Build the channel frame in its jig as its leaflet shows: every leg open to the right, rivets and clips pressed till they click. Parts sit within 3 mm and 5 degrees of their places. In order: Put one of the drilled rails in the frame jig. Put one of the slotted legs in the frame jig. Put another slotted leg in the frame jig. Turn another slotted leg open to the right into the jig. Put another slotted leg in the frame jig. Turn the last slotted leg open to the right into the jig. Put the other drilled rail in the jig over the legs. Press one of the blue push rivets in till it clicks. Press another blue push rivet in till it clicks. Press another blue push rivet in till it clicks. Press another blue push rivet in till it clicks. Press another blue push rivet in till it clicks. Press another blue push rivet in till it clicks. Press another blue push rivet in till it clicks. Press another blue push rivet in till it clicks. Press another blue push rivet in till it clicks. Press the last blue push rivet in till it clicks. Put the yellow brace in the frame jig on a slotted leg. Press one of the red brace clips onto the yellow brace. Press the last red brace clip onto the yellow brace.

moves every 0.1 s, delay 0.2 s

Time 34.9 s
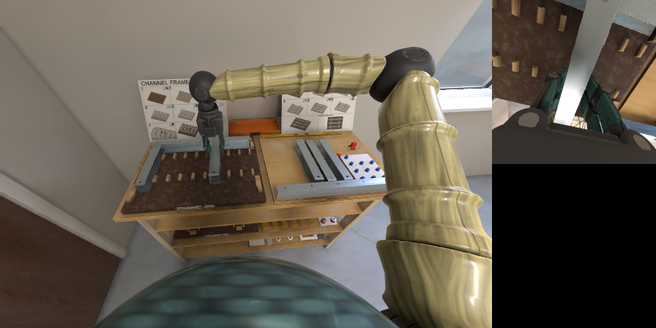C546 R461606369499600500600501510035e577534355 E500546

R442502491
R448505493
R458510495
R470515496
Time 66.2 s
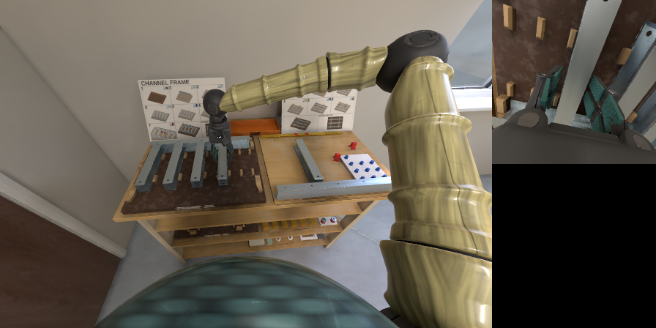C546 R472621378498600501401498490051e586527350 E500546

R500498499
R500489499
R501480500
R509479500
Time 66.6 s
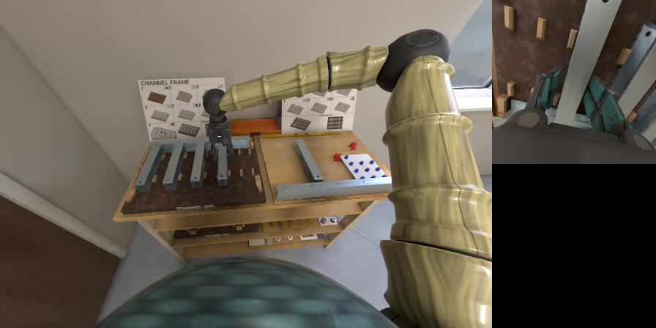C546 R473619378498600501401498490051e586526350 E500546

R521483500
R538488501
R551492501e547503483
R559495501
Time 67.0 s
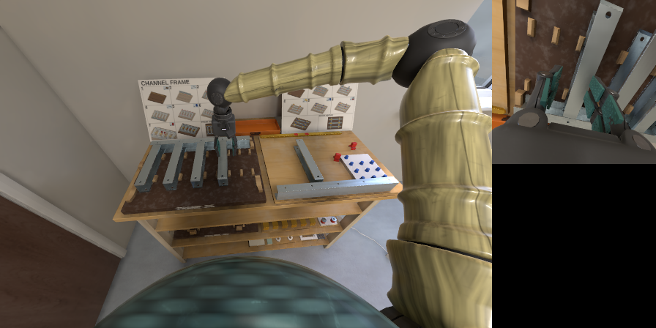C546 R482612378498600501401498490051e596523345 E500546

R562497502
R562498502500500499500
R562498501
R563498501e548510469
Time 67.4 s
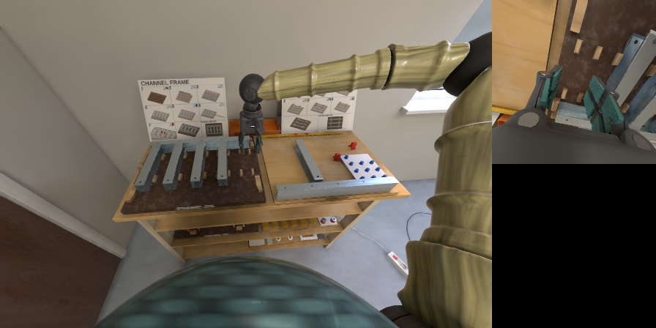C546 R509610379498600502401498490051e619525334 E500546

R563498502499500498500e547512468
R563498502e543512467
R561498502e540512466
R558498501e536513467
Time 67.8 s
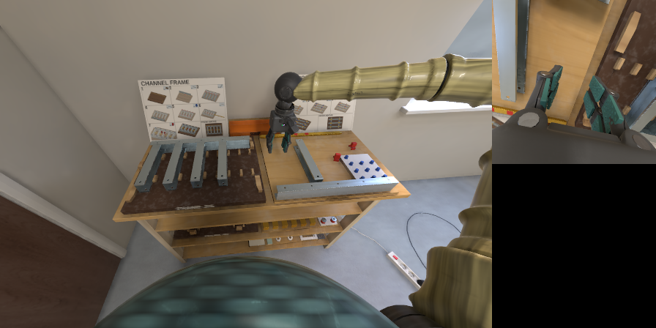C546 R536609380499600501401499490051e640530320 E500546

R553499501
R544501502
R534503502500500498500
R520507501
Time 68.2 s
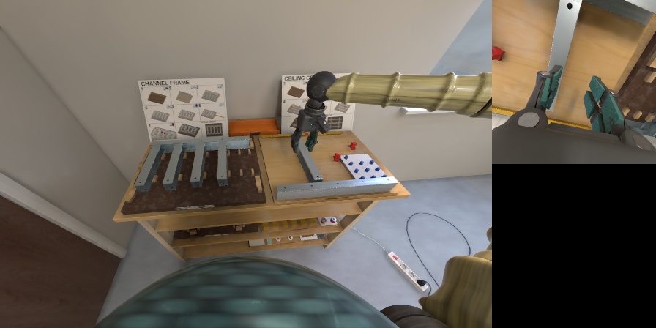C546 R559609380499600501401499490051e654536306 E500546

R508510501
R501508500
hold
hold
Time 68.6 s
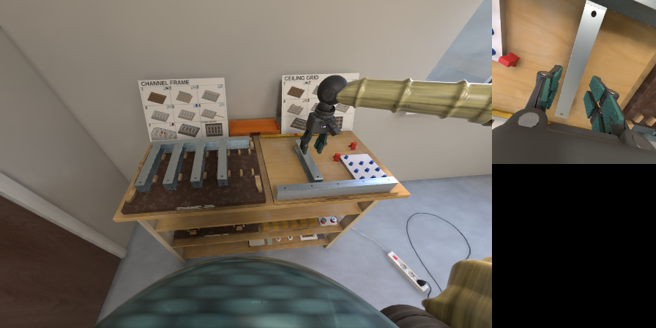C546 R565612381500600501400500490051e657538303 E500546

R500499500
R500502500
R500512500
R500523500
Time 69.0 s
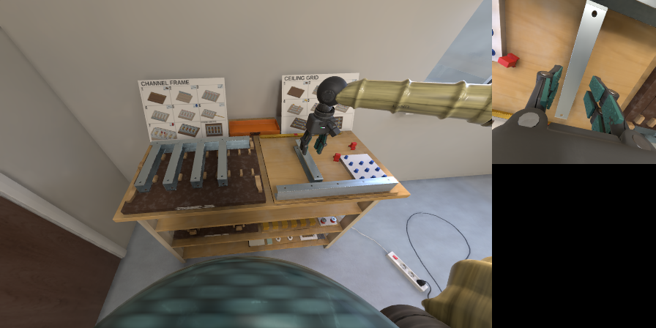C546 R565613381501600501401501490051e657538304 E500546

R500527501
R500524501e501512504
R499514499
R499504499
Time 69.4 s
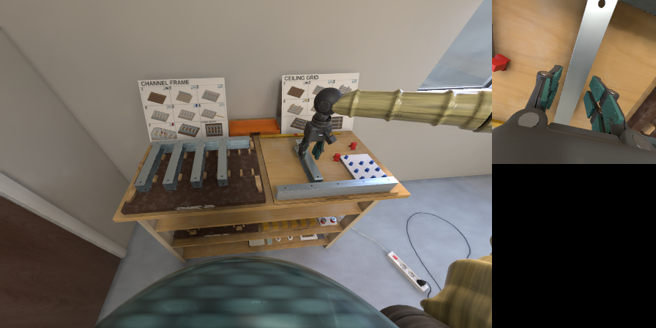C546 R565623381501600501401501490051e657542305 E500546

hold
R500500500500501500460
R500500500500501500460
R500500500500500500460
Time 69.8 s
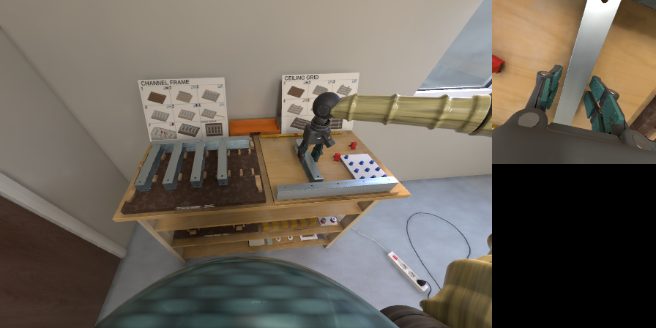C546 R565624381501600501400501491050e657543306 E500546

R499500500500499500463
R499500500500500500500
hold
hold
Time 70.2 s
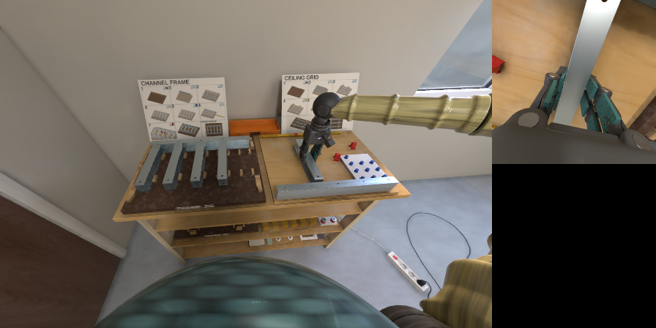C546 R565624381501600501400501490034e657543306 E500546

hold
R499489500500499500500
R497480499500497500500
R491479498500488500500
R483483497500479500500
R478488498500473500500
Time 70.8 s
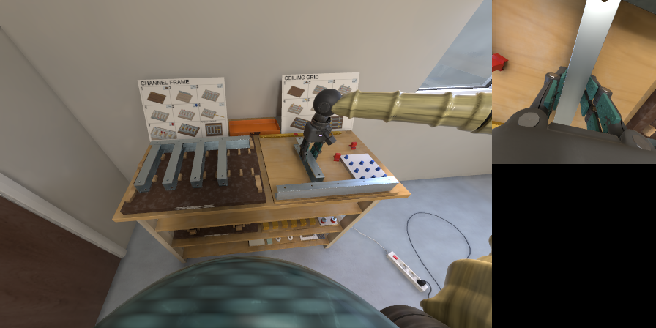C546 R564619381500600501401500486034e656540305 E500546

R476492497500470500500
R476494496501468501500
R476495496501468501500e491501512
R476496496500468500500e490502514
